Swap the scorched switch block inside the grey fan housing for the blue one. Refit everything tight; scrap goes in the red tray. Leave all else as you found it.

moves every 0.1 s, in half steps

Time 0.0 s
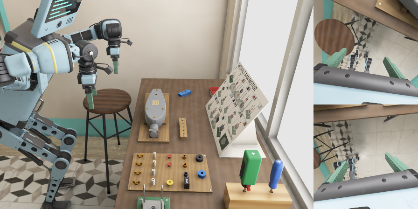C530 R437630491501600500510500400110e372580449 L448638598500600500511500401110e420601668

hold
R500494500 L500494500
R500480500e496478503 L500480500e501500496
R500464500e494460503 L498462500e501492494
R498450500500500498500e493450505 L500450500500500498500e499480492
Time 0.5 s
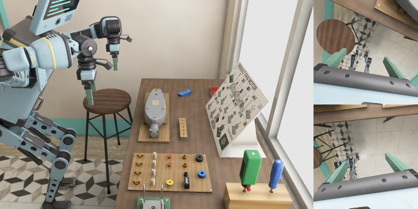C530 R437624491501600500510500400110e372576450 L448632598500600500511500401110e420600667

R498450500e493452505 L500450500e499472492
R500456500e497454505 L500458500e497472492
R502460500e499454504 L500460500e497470494
R502460500e499454504 L500460500e497468494
R500462500e499454504 L500462500e497468494
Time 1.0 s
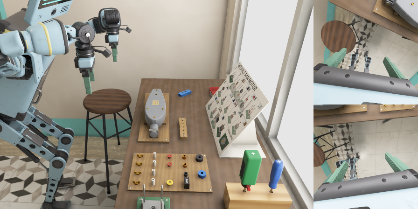C530 R437612491502600500510499401110e371563451 L448620598501600500511500401110e419592665

R500472500e500458502 L500472500e497474496
R500486500500500502500e502472502 L502488500500500502500
hold
R502502500
hold
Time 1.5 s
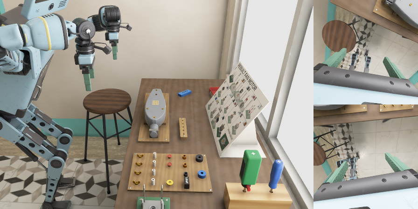C530 R437610491501600500510500401110e371557451 L448618598500600500511500401110e419589665

hold
hold
R500500500
R502502502500500498500 L500500500
R507502505501502496500
R511502506501502494500
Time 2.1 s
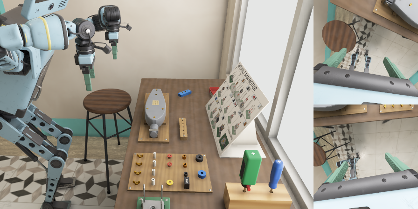C530 R438610492502600500509500400110e371557451 L448618598500600500511500401110e419589665

R515504508503502491500
R522506513502502489500
R525506514504502487500e505494505
R529506517504502485500e503492506
R534506519505504483500e505494505
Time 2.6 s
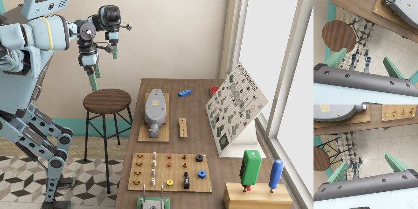C530 R444611495513599502508501400110e372556452 L448618598500600500511500401110e419589665

R536508522507504483500e507496505
R539506526509502480500e507496505
R541506530511502478500e507496505
R542502534512502476500e507496505
R543500538512500476500e509496505
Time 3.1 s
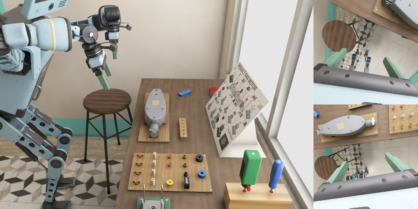C530 R454613503531595510506509401110e374555454 L448618598500600500511500401110e419588665

R543498542514500475500e509496507
R544498547516498475500e509494507
R543494550520498472500e510494509
R539490554522496472500e509494507
R536488559522492472500e511498506
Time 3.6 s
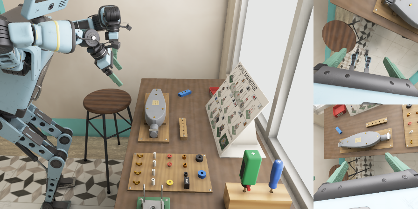C530 R466612515552582525511522403110e377553456 L448618598500600500511500401110e419588665

R538482559519484468500e513500506
R541474552512474460500e513502504
R542464546500464449500e510506500
R537460542490454441500e512512496
R526458546485448434500e511514494
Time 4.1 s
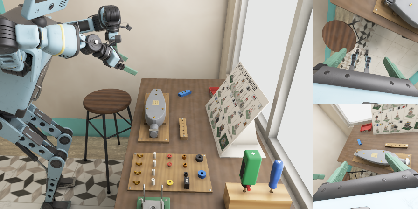C530 R476604529569555547547516413110e381554457 L448618598500600500511500401110e419589665

R510458551483444432500e509514494
R491464556483440434500
R473468557483438434500
R455476558483438434500
R438488555483436436500
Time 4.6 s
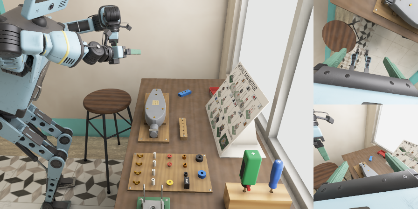C530 R472595544558524577579462452110e384557456 L448618598500600500511500401110e419589665

R421500548484432438500
R405512540484430442500e509516494
R397522529487430445500
R397524517485430446500
R408520505481434444500
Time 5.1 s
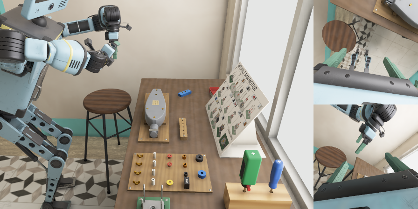C530 R448599554511518598558419508110e386561455 L448618598500600500511500401110e419589665

R422518495475438445500e504484512
R437520484471440446500e505480515
R449524474469442448500e503476518
R460528464468444453500e503474518
R466528455465446457500e501476518
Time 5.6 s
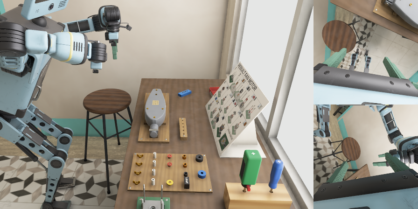C530 R431605549474547584498412548110e386556459 L448618598500600500511500401110e419589665

R477530445463448461500e501476518
R486528438462452468500e501478516
R495522432463454470500e499478516
R502516429461458474500e499480516
R508510428462462476500e499482516
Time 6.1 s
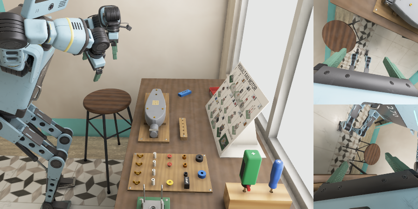C530 R428612531464581547449441563110e386550463 L448618598500600500511500401110e419589665

R513504429462464480500e498480514
R515498431463468482500e498482514
R519490432463472484500e498484514
R520486438465476487500e498486512
R519482442468480489500e498486512
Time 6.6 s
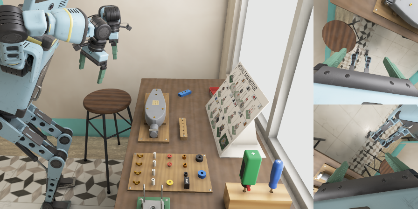C530 R433610513471596507424473559110e386546466 L448618598500600500511500401110e419589665

R518480446470482491500e498486511
R517478453472484492500e498488511
R516478459476486492500e497490509
R514478463479490493500e497492507
R511480470481492495500e499494506
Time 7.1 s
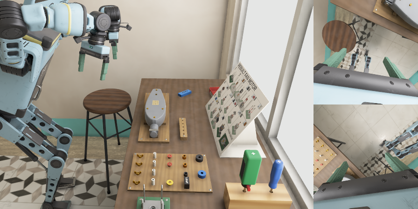C530 R437605501480596481415493553110e385543468 L448618598500600500511500401110e419588665

R508484476483494497500e501496506
R507486483488496498500
R506490487491496497500
R503494491
hold
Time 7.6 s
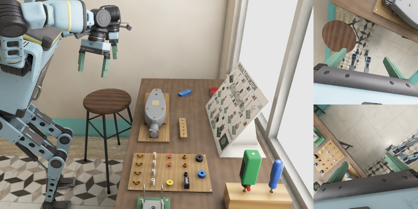C530 R439601496483594470413500549110e385542470 L448618598500600500511500401110e419589665

hold
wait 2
R500498498
R501496492500502498500
R499494484500504498500
R498490476501506496500
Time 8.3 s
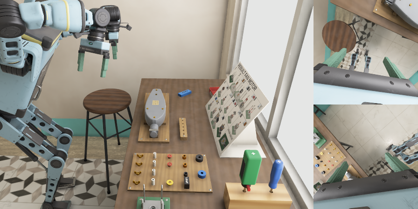C530 R439600494484594471414501551110e384542469 L448618598500600500511500401110e419589665

R497488470501506496500e478500487
R496486462501506494500e472498488
R495484456501508494500e469500483
R492482451501510492500e466506477
R489482447503510491500e462508476
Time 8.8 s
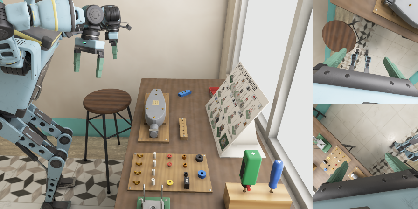C530 R437596482488596473419506558110e376543464 L448618598500600500511500401110e419588665

R486484441503512491500e459512474
R486486438505512491500e457514475
R481490434505512491500e455518473
R479492433505512493500e455522471
R476496431507512493500e454526469
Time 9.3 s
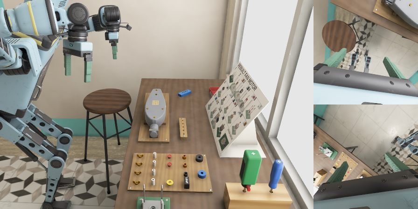C530 R432593465493598480426508567110e364548456 L448618598500600500511500401110e419589665

R474502431509512490500e454532469
R473508434509510492500e454538469
R473514436509510492500e461542470
R476520439509510494500
R477528445511506494500
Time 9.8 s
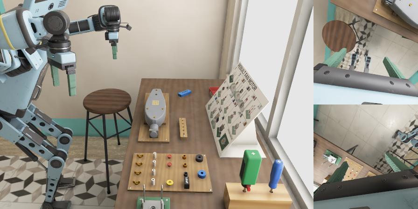C530 R425597447498599490433507574110e353558448 L448618598500600500511500401110e419588665

R480532451511504494500e473554474
R485536456512504496500e482556475
R490540461512502496500e488556478
R495544468512500496500e493554481
R500546476512498498500e501558482
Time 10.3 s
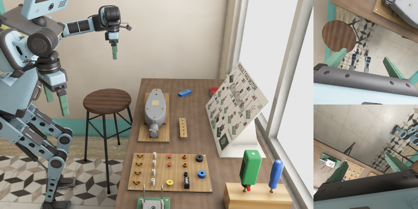C530 R422608437502600501435501576110e348573441 L448618598500600500511500401110e419589665

R505544483510496498500e508554485
R512544488510494498500e512550488
R517542493508492499500e518550489
R520536499506490499500e521550491
R525534502506488499500e525542494
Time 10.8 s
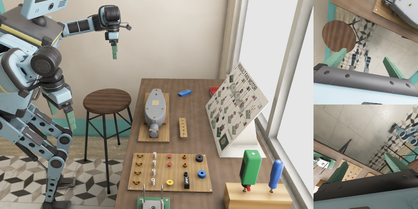C530 R427618434503600509429496571110e351587438 L448618598500600500511500401110e419588665

R527530506504488499500e530532497
R530526509502488500500e530532497
R530520511502488498500e530526499
R533512513502488498500e530518499
R531512513500488500500e533516503
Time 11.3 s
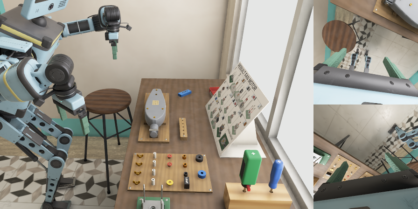C530 R435624437503599512422495562110e360595438 L448618598500600500511500401110e419589665

R531506513498488498500
R528504512496490499500
R526498510496490499500
R526498510498490498500
R522496511498492498500
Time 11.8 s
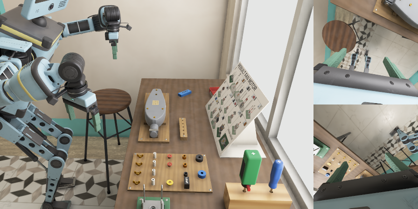C530 R442625440503599510416497554110e368597439 L448618598500600500511500401110e419589665

R520496509496494499500e521498503
R517494505496494499500e517496505
R513496506496494499500e514498502
R509498505
R507496503498498500500
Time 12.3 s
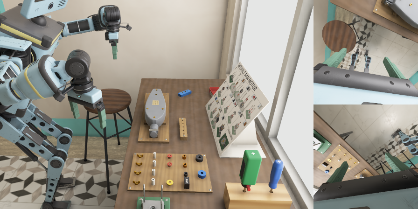C530 R446623442504600506414500551110e372597440 L448618598500600500511500401110e419588665

R506496501500498500500
R504498501500498500500
R500500500
hold
hold
hold
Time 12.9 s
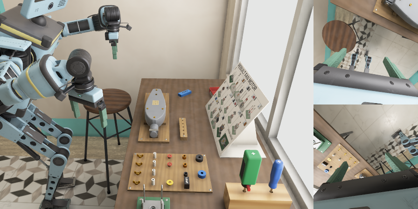C530 R446623442503600506413500550110e373597440 L448618598500600500511500401110e419588665

B500499501
B501497502
B502494504
B503491506
B503487508
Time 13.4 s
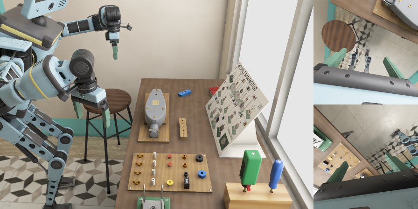C530 R449623441503600506412500548110e375597438 L449618597500600500512500401110e419588664

B504484510
B505481512
B506479514
B507477516
B507474517
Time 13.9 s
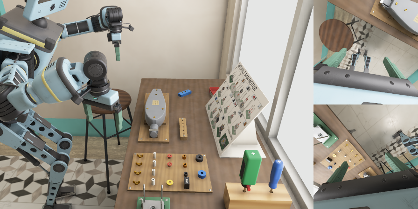C530 R461623437503600506410500544110e386597431 L452618593500600500517500402110e419588658

B508471519
B509469520
B509468522
B510466523
B510464524
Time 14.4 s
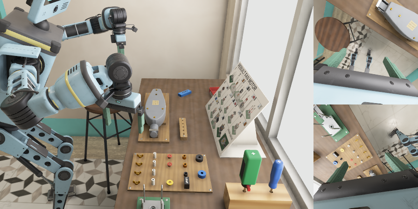C530 R479623431502600507407500536110e404597420 L458618586500600500525500403110e419588649

B511463524
B511462525
B511462526
B511461526
B512461526
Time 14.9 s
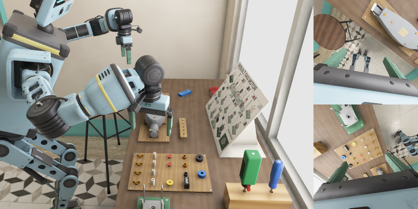C530 R501623427502600507404500527110e428597408 L465618579500600500534500406110e421588638

B512460526
B511460526
B511461526
B511462525
B511463525
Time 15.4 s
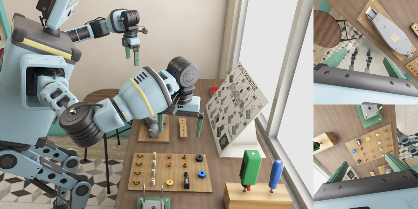C530 R524623424501600507402500518110e453597399 L474618572500600500543500410110e424588626

B511464524
B510465523
B509467522
B509469521
B508471519
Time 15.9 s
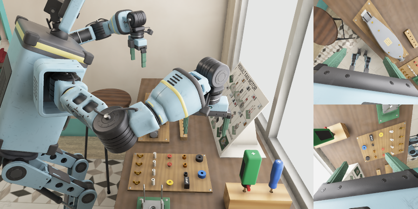C530 R544623424500600507400500510110e476597392 L481618567500600500551500414110e427588617

B508473518
B507475516
B506478515
B505481513
B505483511
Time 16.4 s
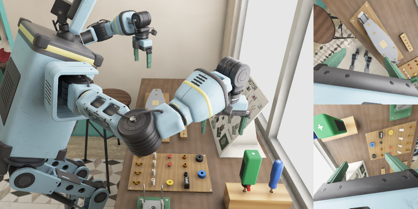C530 R557623425500600507400500504110e492597389 L487618564500600500556500417110e430588610

B504486509
B503489507
B502493505
B501496503
hold
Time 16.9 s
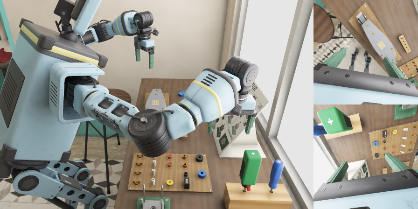C530 R562623425500600507400500502110e499597388 L489618563500600500557500418110e431588608

hold
R506498487494500501465
R514496473488500500500
R518496465486500500500
R520494462484500501500
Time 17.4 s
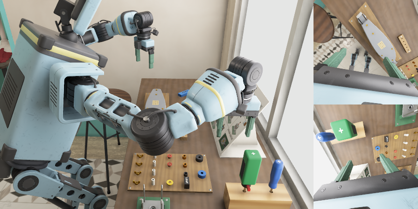C530 R565622419499600499400500502075e500598390 L489618563500600500557500418110e431588608

R522492460482500501500e512486512 Le500500502
R523492458480500499500e508476509 Le500500502
R525492453480500499500e508474509 Le500500502
R524494451478502500500e510480513 Le500502502
R524492449478502500500e511482516
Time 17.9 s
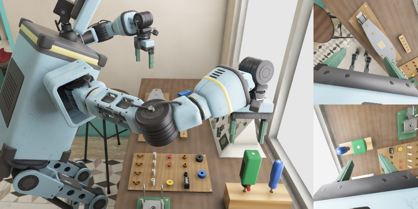C530 R571620407499598480400500503075e503593393 L489618563500600500557500418110e431588608

R524496449478500500500
R523502454480500501500
R518506465484500501500
R513504478488500500500
hold
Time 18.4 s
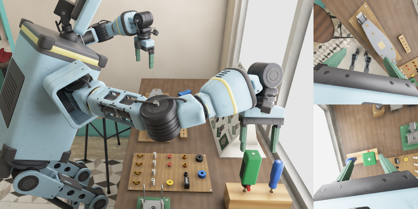C530 R576621397499594466400500504075e506591396 L489618563500600500557500418110e432588608

hold
R500500500
hold
R495504497 L500500500502502498465
R487510492500502500500 L502500500503504495500e498488500
R482518487 L506498497505508493500e492476503
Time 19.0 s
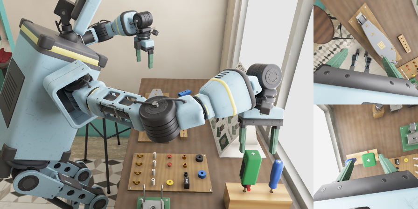C530 R575622397498594466400500504075e505592395 L489618563502600501556500417094e431588608

R489532492 L508498497508514489500e489470506
R495546497 L510500496510518484500e485472509
R500556500 L511496494511522478500e483468509
R500562500 L511498494510524476500
R500556500 L513496494510524476500
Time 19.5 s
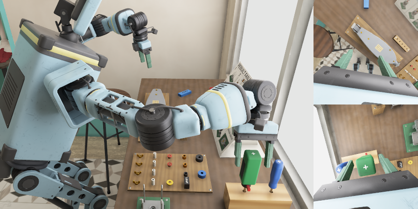C530 R573634396498594466400500504075e502595392 L491618562519598508541500409075e428580610

R500542500 L515496493508524476500
R500528502 L513498492508524476500
R498516502502500500460 L513498492506524475500
R500506500502500500460 L513496490506524475500
R500502498500500500460 L513494490504524475500
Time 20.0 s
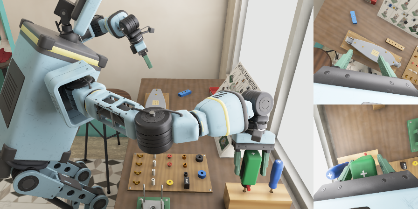C530 R573641396498594466400500504059e501597391 L495617560542590508519500402075e424582613

R500500500500500500460 L513494490504524473500
R500500500500500500460 L511496492502520477500
R498500500500500500490 L505498495500512488500
R500500500500500500490
R500500500500500500490
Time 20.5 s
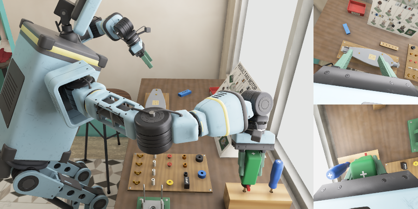C530 R573641396499594466400500504042e501597391 L497616558557582503505500400075e421584617

hold
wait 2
R500490500 L502500498501504496500
R500478500 L503500495501508492500
R500458500 L505498495500512488500
R500442502 L507496493499516482500
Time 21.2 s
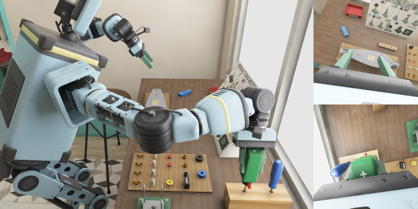C530 R574637395499594466400500504042e501596391 L498615557561579500500500400075e420586618

R500424502 L509494490498520478500
R501416504500498500500 L510494488498524476500
R499432508500484500500 L510494488496524474500
R497456517500470500500 L510494486494524475500
R492470526500464500500 L508494487494524475500
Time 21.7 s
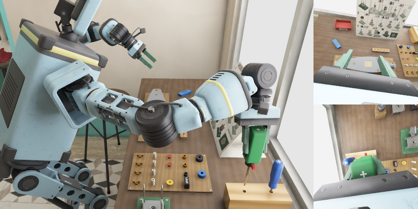C530 R573620397503594466400500493042e502593392 L501614554575564484479500402075e414593623

R488474536500462500500 L508494487494524475500
R485478547500462502500 L508492487492524475500
R482480554500462502500 L508492487490522475500
R481482560500462500500 L506494489491520479500
R480484562500462500500 L504496489491518483500
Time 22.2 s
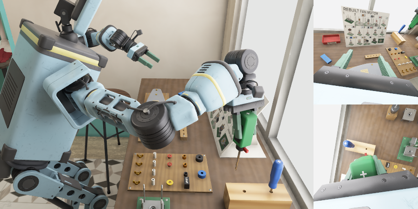C530 R569614410514594469409500459042e500593390 L503612550582545463459500409075e408603627

R477486567500462500500 L503496493494514487500
R475486569502462502500e498490502 L501496496494508491500
R476488573502462502500
R476488575500462500500
R474492575500464500500 L500502500
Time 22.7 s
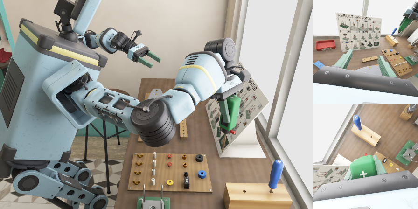C530 R563611429525594476429500429042e501591391 L503611549582537456453500412075e406606627

R474490577500464502500
R473492580500462502500
R473492580500462500500 L500500500
R471492580502462500500
R471492582502462500500e516482524
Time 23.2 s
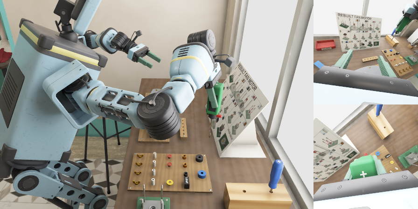C530 R555609450531594486458500409042e505589396 L503612549582537456453500412075e406606627

R471494582500462500500e516478526
R469494584500462500500
R469494584500462502500
R469494584500462502500
R469496584502462500500
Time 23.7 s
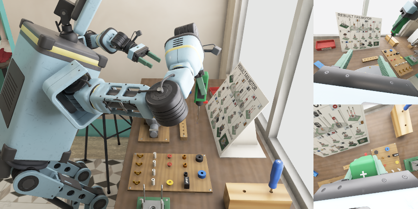C530 R547608473534594497493500400042e510584405 L503612549582537456453500412075e406606627

R469496584502462500500
R469496584500462500500e519478543
R469494584500462500500
R467494584500462502500
R467496584500462502500
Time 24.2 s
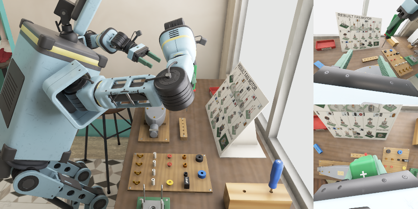C530 R538607496533594509528500404042e516579417 L503612549582537456453500412075e406606627

R469498582502462500500
R467498582502462500500
R467496580500462500500
R467496582500462500500e512488559
R469498580500462500500e507484558
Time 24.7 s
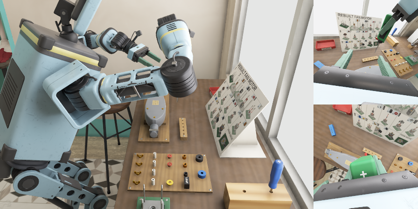C530 R529607518527594520560500420042e520577433 L503612549582537456453500412075e406606627

R468498578500464500500
R468496578502464502500
R470496576502464502500
R476496563500468500500
R480496548500474500500
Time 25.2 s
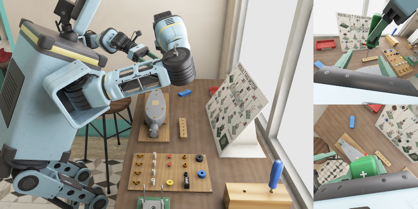C530 R521607538519594528583500444042e521576449 L503612549582537456453500412075e406606627

R485496533502482500500
R491498520502488500500
R496500511
hold
hold
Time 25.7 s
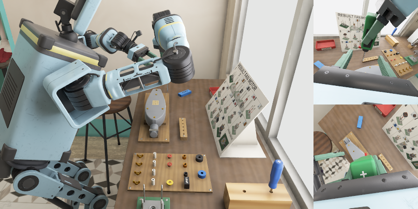C530 R519607544516594531588500452042e521576453 L503612549582537456453500412075e406606627

hold
L513508492
L528516483
L542524475
L552528471
